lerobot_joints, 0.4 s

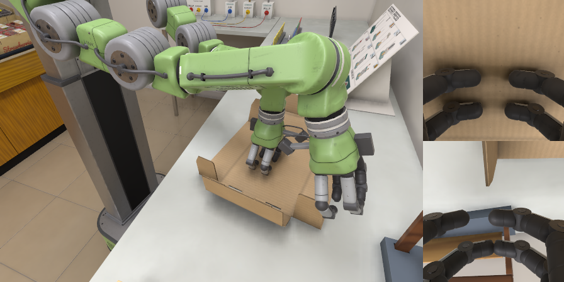R joints -7 38 27 37 149 90 71, 766 -136 958, 45 -3 -89, 2 100 -2, 17, tips 18 -30 131, 18 4 130, -18 7 132, -18 -7 132. L joints -22 20 37 39 142 116 -107, 569 -3 846, 1 -1 -100, -2 -100 1, 24, tips 18 21 127, 18 -19 127, -18 -18 126, -18 19 126. Torso joints 741. Base. Camera 715 -486 1319, -43 66 -62, 85 53 -3
{"right_j1.pos": -6.8, "right_j2.pos": 38.1, "right_j3.pos": 26.8, "right_j4.pos": 36.7, "right_j5.pos": 148.7, "right_j6.pos": 90.0, "right_j7.pos": 71.1, "right_grip.pos": 14, "right_thumb_x.pos": 18.2, "right_thumb_y.pos": -29.7, "right_thumb_z.pos": 130.6, "right_index_x.pos": 18.4, "right_index_y.pos": 3.5, "right_index_z.pos": 130.1, "right_middle_x.pos": -18.4, "right_middle_y.pos": 6.5, "right_middle_z.pos": 131.6, "right_ring_x.pos": -18.4, "right_ring_y.pos": -6.5, "right_ring_z.pos": 132.0, "left_j1.pos": -22.3, "left_j2.pos": 19.7, "left_j3.pos": 36.6, "left_j4.pos": 39.0, "left_j5.pos": 141.7, "left_j6.pos": 115.7, "left_j7.pos": -107.1, "left_grip.pos": 19, "left_thumb_x.pos": 18.3, "left_thumb_y.pos": 21.0, "left_thumb_z.pos": 127.0, "left_index_x.pos": 18.4, "left_index_y.pos": -19.3, "left_index_z.pos": 126.6, "left_middle_x.pos": -18.4, "left_middle_y.pos": -18.2, "left_middle_z.pos": 126.1, "left_ring_x.pos": -18.4, "left_ring_y.pos": 19.5, "left_ring_z.pos": 126.4, "t1.pos": 741.2, "forward.pos": 0.0, "left.pos": 0.0, "turn_left.pos": 0.0}

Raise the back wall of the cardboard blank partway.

{"right_j1.pos": -7.1, "right_j2.pos": 38.4, "right_j3.pos": 19.9, "right_j4.pos": 36.8, "right_j5.pos": 152.4, "right_j6.pos": 76.6, "right_j7.pos": 77.2, "right_grip.pos": 9, "right_thumb_x.pos": 18.1, "right_thumb_y.pos": -26.2, "right_thumb_z.pos": 131.5, "right_index_x.pos": 18.4, "right_index_y.pos": -5.7, "right_index_z.pos": 124.0, "right_middle_x.pos": -18.4, "right_middle_y.pos": -3.2, "right_middle_z.pos": 123.9, "right_ring_x.pos": -18.4, "right_ring_y.pos": 3.9, "right_ring_z.pos": 123.7, "left_j1.pos": -22.1, "left_j2.pos": 20.4, "left_j3.pos": 34.7, "left_j4.pos": 38.1, "left_j5.pos": 142.5, "left_j6.pos": 114.1, "left_j7.pos": -106.5, "left_grip.pos": 27, "left_thumb_x.pos": 18.3, "left_thumb_y.pos": 25.1, "left_thumb_z.pos": 130.4, "left_index_x.pos": 18.4, "left_index_y.pos": -25.2, "left_index_z.pos": 130.6, "left_middle_x.pos": -18.4, "left_middle_y.pos": -24.2, "left_middle_z.pos": 130.3, "left_ring_x.pos": -18.4, "left_ring_y.pos": 24.6, "left_ring_z.pos": 130.2, "t1.pos": 740.3, "forward.pos": 0.0, "left.pos": 0.0, "turn_left.pos": 0.0}
